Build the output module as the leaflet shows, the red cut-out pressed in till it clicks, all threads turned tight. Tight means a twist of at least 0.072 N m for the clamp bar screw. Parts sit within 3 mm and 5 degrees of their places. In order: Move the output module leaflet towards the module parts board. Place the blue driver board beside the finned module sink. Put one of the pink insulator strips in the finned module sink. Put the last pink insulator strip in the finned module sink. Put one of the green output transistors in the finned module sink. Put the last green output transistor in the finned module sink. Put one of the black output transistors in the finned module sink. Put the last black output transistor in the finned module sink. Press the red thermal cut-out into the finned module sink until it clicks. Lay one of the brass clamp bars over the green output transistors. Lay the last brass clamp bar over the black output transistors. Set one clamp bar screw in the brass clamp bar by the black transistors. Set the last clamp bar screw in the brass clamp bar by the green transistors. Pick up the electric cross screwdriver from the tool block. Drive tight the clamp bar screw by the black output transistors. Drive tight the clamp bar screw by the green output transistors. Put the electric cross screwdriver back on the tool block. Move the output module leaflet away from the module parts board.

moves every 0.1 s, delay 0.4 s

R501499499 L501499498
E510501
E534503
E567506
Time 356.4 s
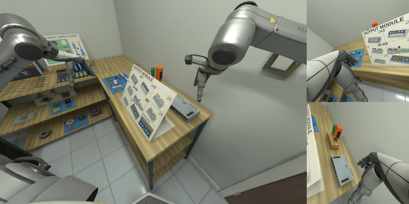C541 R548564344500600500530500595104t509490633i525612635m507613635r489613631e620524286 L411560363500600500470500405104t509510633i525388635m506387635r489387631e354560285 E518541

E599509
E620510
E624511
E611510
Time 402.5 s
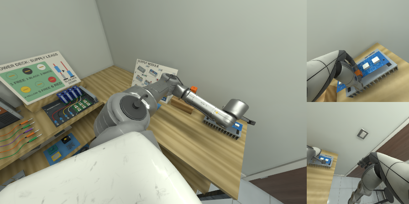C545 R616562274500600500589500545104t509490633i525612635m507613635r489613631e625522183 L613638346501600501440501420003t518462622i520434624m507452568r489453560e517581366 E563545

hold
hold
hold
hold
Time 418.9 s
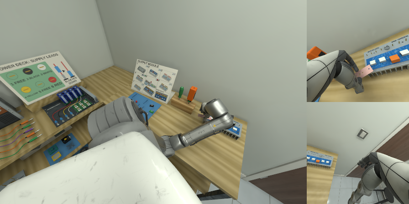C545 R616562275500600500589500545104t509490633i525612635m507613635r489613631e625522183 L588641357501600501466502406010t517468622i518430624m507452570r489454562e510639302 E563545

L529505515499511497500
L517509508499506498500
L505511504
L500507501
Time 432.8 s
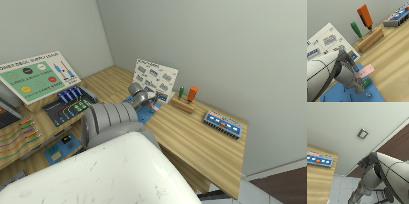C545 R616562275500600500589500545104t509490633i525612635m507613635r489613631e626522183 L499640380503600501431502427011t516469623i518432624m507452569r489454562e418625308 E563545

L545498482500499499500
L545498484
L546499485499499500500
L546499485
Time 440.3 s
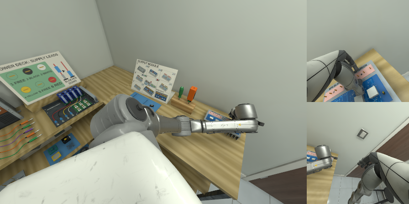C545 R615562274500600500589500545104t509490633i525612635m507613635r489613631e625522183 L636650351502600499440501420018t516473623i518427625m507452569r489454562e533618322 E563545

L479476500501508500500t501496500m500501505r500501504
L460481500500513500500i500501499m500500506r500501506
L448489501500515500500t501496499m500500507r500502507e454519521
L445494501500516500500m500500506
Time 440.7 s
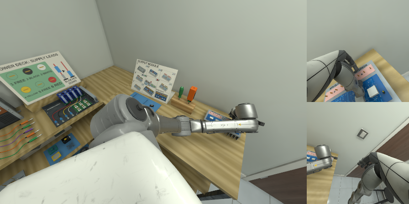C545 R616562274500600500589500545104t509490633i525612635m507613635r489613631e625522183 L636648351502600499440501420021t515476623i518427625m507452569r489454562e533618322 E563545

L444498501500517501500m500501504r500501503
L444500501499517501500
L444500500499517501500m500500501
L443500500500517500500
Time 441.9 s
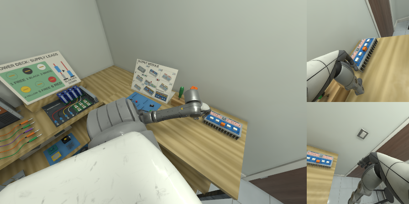C545 R616562275500600500589500545104t509490633i525612635m507613635r489613631e626522183 L574640352503600500403502474015t516471622i518428624m507453580r489457571e469628341 E563545

L446499512500517500500
L446499514499516501500e452463500
L446500516499516501500e458464498
L447499517500516500500e463466497
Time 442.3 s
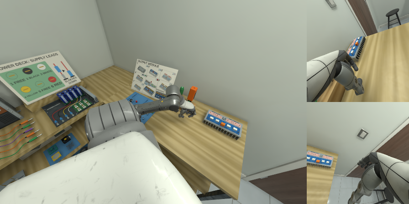C545 R616562275500600500589500545104t509490633i525612635m507613635r489613631e626522183 L550640355503600500400503499015t516471622i518428624m507453580r489457571e442618344 E563545

L447499519500517500500e470470496
L448499521500517501500
L449499522500516501500
L449499523500516501500
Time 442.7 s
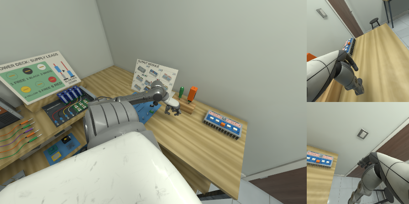C545 R616562275500600500589500545104t509490633i525612635m507613635r489613631e626522183 L527640361502600499403503524015t516471622i518428624m507453580r489457571e420603343 E563545

L449499523500517501500
L449499523500517501500
L449500524500516501500
L449499524500516501500
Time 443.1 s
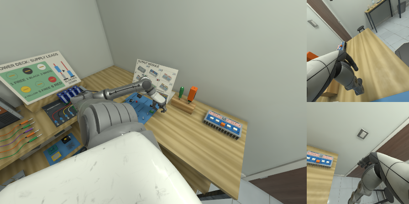C545 R616562275500600500589500545104t509490633i525612635m507613635r489613631e626522183 L505640369503600499412503547015t516471622i518428624m507453580r489457571e408591340 E563545

L449499523500517501500
L449500523500517501500
L449500523500517501500
L449502523500517501500e505474517
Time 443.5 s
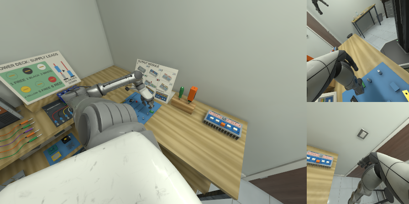C545 R616562275500600500589500545104t509490633i525612635m507613635r489613631e626522183 L484640380503600498426503567015t516471622i518428624m507453580r489457571e404585340 E563545

L451507522500516502500e507465521
L456513520500515502500e511471520
L467520515501514501500e514485518
L478524509501511501500e514501513
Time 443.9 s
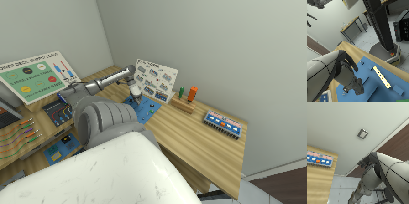C545 R616562274500600500589500545104t509490633i525612635m507613635r489613631e626523182 L462641390503600498445504584015t516471622i518428624m507453580r489457571e404580342 E563545

L488522503501506501500
L496516500
L499508499501501501500
hold
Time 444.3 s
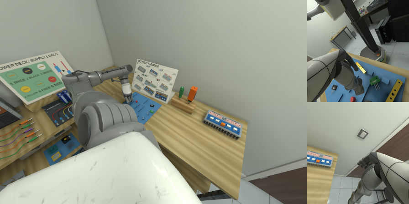C545 R616562274500600500589500545104t509490633i525612635m507613635r489613631e626522182 L445646398502600496466504594015t516471622i518428624m507453580r489457571e408569350 E563545

hold
hold
hold
hold
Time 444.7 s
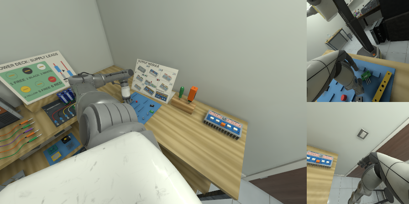C545 R616562274500600500589500545104t509490633i525612635m507613635r489613631e626522182 L442654399501600497471504596015t516471622i518428624m507453580r489457571e411573351 E563545

L500499498
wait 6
L500507498499500500500
L499514498
L499515498
L500512498
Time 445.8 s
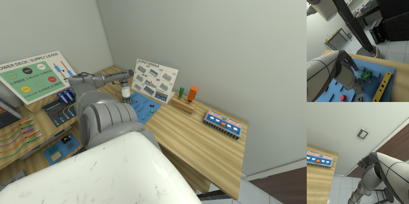C545 R616562274500600500589500545104t509490633i525612635m507613635r489613631e626522182 L442654399501600497471503596015t516471622i518428624m507453580r489457571e411573351 E563545

L500506498
hold
L499500498
hold
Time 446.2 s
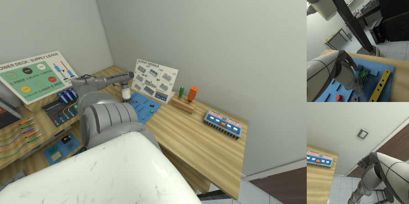C545 R616562274500600500589500545104t509490633i525612635m507613635r489613631e626522182 L442659399501600496471504596015t516471622i518428624m507453580r489457571e413576351 E563545

Lt500498500i500500501
Lt501495500i501504501
L499499498
Lt501495500i501505500
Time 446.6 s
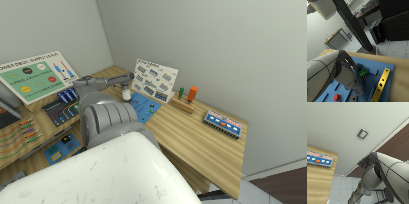C545 R616562274500600500589500545104t509490633i525612635m507613635r489613631e626522182 L442661399501600496471504596014t516471622i518429623m507453580r489457571e413577352 E563545

Lt501495500i500505500
Lt500498499i500502499
Lt500496498i500504497m500500498r500499498
Lt500496498m500500497r500500497
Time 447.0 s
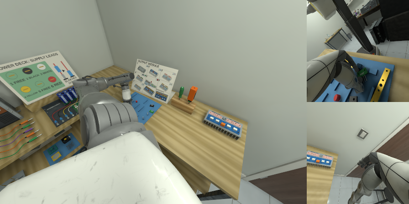C545 R616562274500600500589500545104t509490633i525612635m507613635r489613631e626522182 L442660399501600496471504596008t517467622i519433624m507453580r489457571e413577352 E563545

Lt501494499i501505499m500500496r500500497
Lm500500497r500500497
Lm500500497r500500497
L500498499t500494498m500500497r500499497
L500495499t500494498m500500497
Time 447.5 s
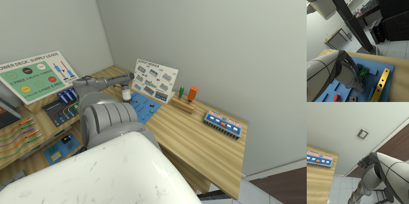C545 R616562274500600500589500545104t509490633i525612635m507613635r489613631e626522182 L442660399501600496471504596006t517466622i518434623m507453577r489456569e413577351 E563545

L500491499t500494498
L499487498t500494498i500506497m500499498r500499498
L500484498500499500500t500495498i501506497m500499498
L503477498500496500500t500495498m500499498r500499498
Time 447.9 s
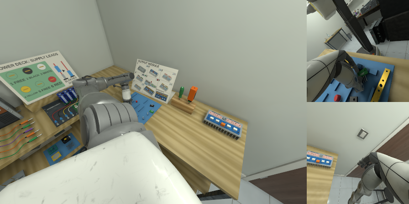C545 R616562274500600500589500545104t509490633i525612635m507613635r489613631e626522182 L442660399501600496471504596006t517465622i519434624m507453573r489456565e413577352 E563545

L507470496500491500500t500495499i501505498m500500498
L518468491500488500500t500497500i500503500r500499499
L530471487500486499500t500496499i500503499m500500499r500499499
L530481488500488499500t500501501i500499502m500501511r500503509e495491498
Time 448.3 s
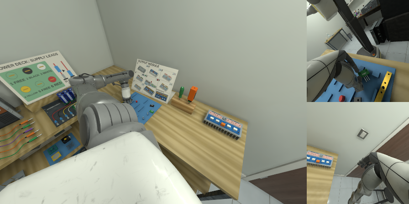C545 R616562274500600500589500545104t509490633i525612635m507613635r489613631e626522182 L442654399501600496470504595004t517463622i519436623m507452571r489455563e411574351 E563545

L516492493t500498501i500501502e499496500
L504498498499498499500t500499502
Lt500497501i500504501
L499500499t500496500i500504500
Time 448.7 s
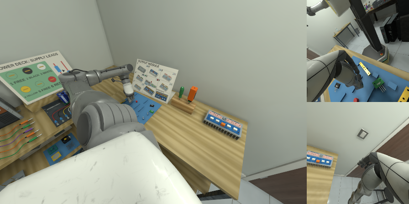C545 R616562274500600500589500545104t509490633i525612635m507613635r489613631e626522182 L452642395501600497453503588000t518458621i520441621m507452569r489454562e406567348 E563545

Lt500496498i500504498
Lt501491496i502508495m500500497r500499498
L499498498500501500500t501491496i502508495r500500497
L498499499501504501500t499501500i500498499m500500498r500500499
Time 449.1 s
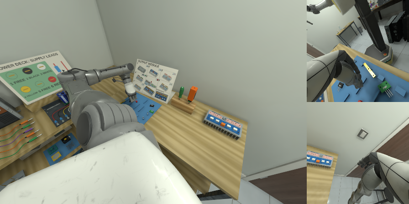C545 R616562274500600500589500545104t509490633i525612635m507613635r489613631e626522182 L454642395502600496450504587000t518457623i519442624m507453580r489457571e405566348 E563545

L496499499501508501500t497516501i497484501m499500502r500500501
L494499499501512502500t496524501i497477501r500500503
L492499499502515502500i497480500m500500502
L492499499502517502500m500500501
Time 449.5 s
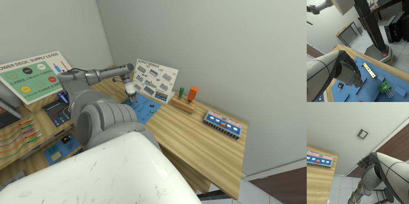C545 R616562274500600500589500545104t509490633i525612635m507613635r489613631e626522182 L454641394502600496451504587000t519455621i520444623m507453577r489457569e405566348 E563545

L492499498502518502500
L492499498503518503500i500501500
L491500499503518502500i500501500
L491500499503518502500
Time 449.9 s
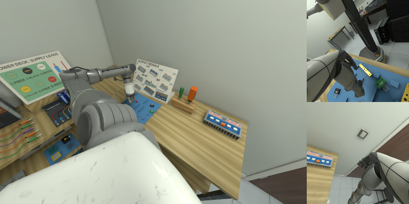C545 R616562274500600500589500545104t509490633i525612635m507613635r489613631e626522182 L451642395499600498469501595025t515477623i517421624m507453580r489457571e407565350 E563545

L491500499503517502500e501492502
L492500499503517502500e501491502
L492501498503518501500
L492501498503518501500
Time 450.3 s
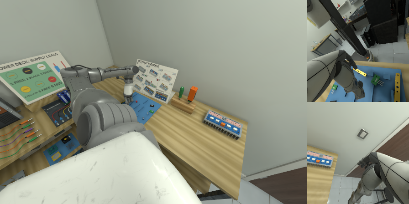C545 R616562274500600500589500545104t509490633i525612635m507613635r489613631e626522182 L447642395496600503496497600027t515479623i517420623m507453580r489457571e408563351 E563545

L491502499503517501500
L492503499504517501500
L492504499504517500500
L493504499504518500500
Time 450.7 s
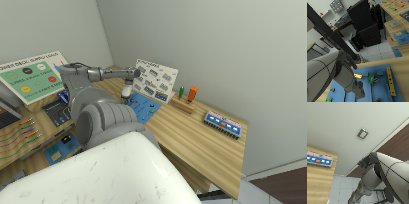C545 R616562274500600500589500545104t509490633i525612635m507613635r489613631e626522182 L444643395496600508523493597027t515479623i517420623m507453580r489457571e407560351 E563545

L493504499503518500500
L494505499503517500500
L495506499504517500500
L496507499504517499500
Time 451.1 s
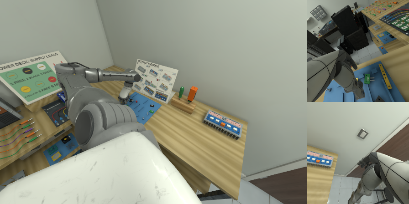C545 R616562274500600500589500545104t509490633i525612635m507613635r489613631e626522182 L440645396498599514547488587027t515479623i517420623m507453580r489457571e405558349 E563545

L496506499503516499500
L498505499502513499500
L499506499502510499500
L499508500
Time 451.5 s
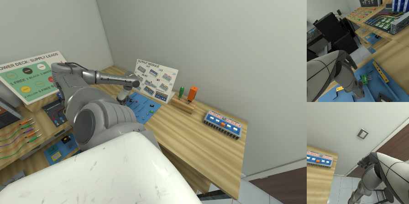C545 R616562274500600500589500545104t509490633i525612635m507613635r489613631e626522182 L438648396503598519568484571027t515479623i517420623m507453580r489457571e403557347 E563545

L500509500
L500505500
L499501499500500500500
hold
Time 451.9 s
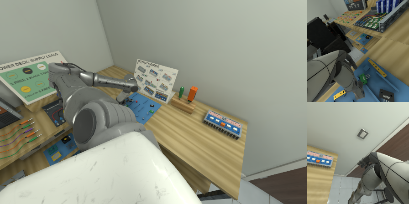C545 R616562274500600500589500545104t509490633i525612635m507613635r489613631e626523183 L438651396508598521580481557027t515479623i517420623m507453580r489457571e401557346 E563545

hold
hold
hold
hold
hold
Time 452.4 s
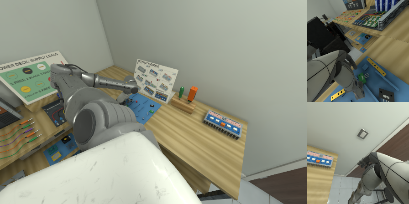C545 R616562274500600500589500545104t509490633i525612635m507613635r489613631e626523182 L438653397508598521580481557027t515479623i517420623m507453580r489457571e402558346 E563545

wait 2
L500506501500500499500
L501513503499500497500
L501514503
L501511501
L501506500
L500501499
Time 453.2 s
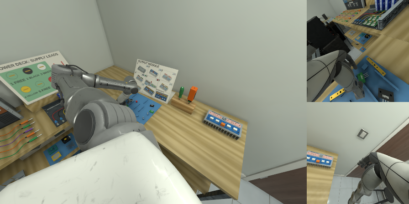C545 R616562274500600500589500545104t509490633i525612635m507613635r489613631e626523183 L438655398509597520580481557027t515479623i517420623m507453580r489457571e402559346 E563545

hold
hold
L499500499
hold
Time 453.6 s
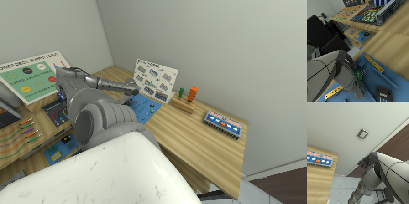C545 R616562274500600500589500545104t509490633i525612635m507613635r489613631e626522182 L439660398511598519579480557027t515479623i517420623m507453580r489457571e404562347 E563545

L500500499
Li500499501
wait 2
Lt501496500i500502501
Lt501495500i500504501
Lt501495500
L500499500t501495500i501505500
Lt501495500i501505500
Lt501495500i501505500
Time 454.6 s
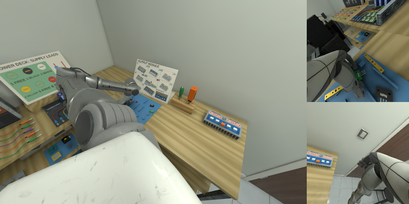C545 R616562275500600500589500545104t509490633i525612635m507613635r489613631e626523183 L439660398510598519579480557026t515478623i517421623m507453580r489457571e404562347 E563545

Lt501495500i499500500
Lt501495500
Lt501495500i500499500
Lt501495500
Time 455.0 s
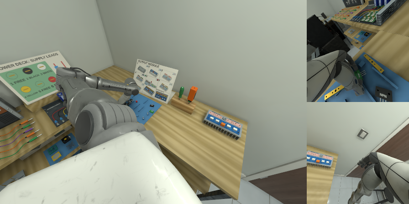C545 R616562275500600500589500545104t509490633i525612635m507613635r489613631e626522183 L439660399510598519579480557016t516472623i518425624m507453580r489457571e404562347 E563545

Lt501495500
Lt501495500
Lt501495500
Lt501495500
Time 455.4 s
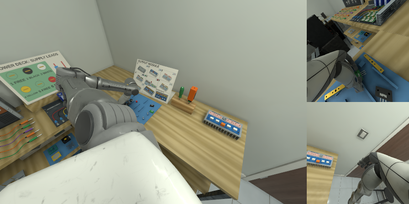C545 R616562274500600500589500545104t509490633i525612635m507613635r489613631e626522183 L439660399511597520579480557010t517465622i517425624m507453580r489457571e404562347 E563545

Lt501495500
Lt500498499i500504499r500500499
Lt500497498i501506498m500500498r500500497
Lt500498498m500500496
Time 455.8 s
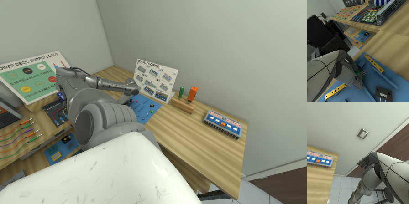C545 R616562274500600500589500545104t509490633i525612635m507613635r489613631e626522183 L439660399511597520579480557004t518459622i517425624m507453580r489457571e404562347 E563545

Lt500497499i501506498r500500497
Lt500498500m500500497r500499497
Lt500499500m500500498
Lm500500498
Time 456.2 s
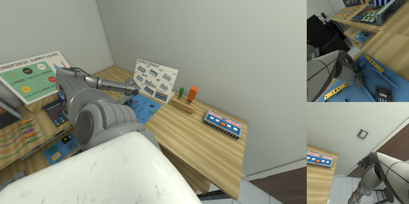C545 R616562274500600500589500545104t509490633i525612635m507613635r489613631e626522182 L439660398511598520579480557000t519455622i518426624m507453579r489457570e404562347 E563545

Lt500499500r500500499
hold
hold
hold
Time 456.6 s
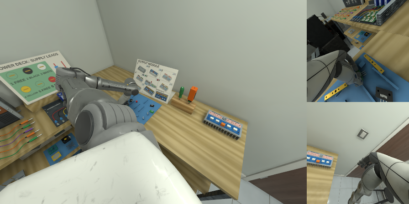C545 R616562275500600500589500545104t509490633i525612635m507613635r489613631e626523183 L438660398511598519579480557000t519452621i518428623m507453575r489456566e404562347 E563545

Lt499500500
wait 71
L500499499
Lt499504500i500504499m500500501r500500501
Lt498511501i500502500m500500504r500500503
Lt497517502i500500501m500500506r500501505
Lt498515501r500501505
hold
hold
hold
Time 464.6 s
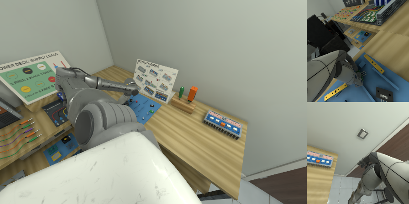C545 R616562275500600500589500545104t509490633i525612635m507613635r489613631e626523183 L438660398511598520579480557000t519456621i518428623m507453575r489456567e404562347 E563545

hold
L500495498i500502499
L500490497
L499488497499497500500
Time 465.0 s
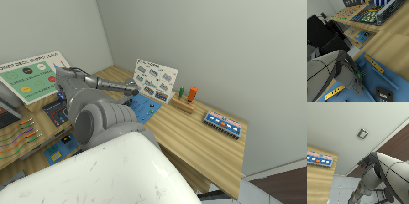C545 R616562274500600500589500545104t509490633i525612635m507613635r489613631e626523183 L438660398511597520579480557014t516470622i518427624m507453580r489457572e404562347 E563545

L499489497499494501500
L500492498498489501500
L500494499498484501500
L501496500497482501500i500500501
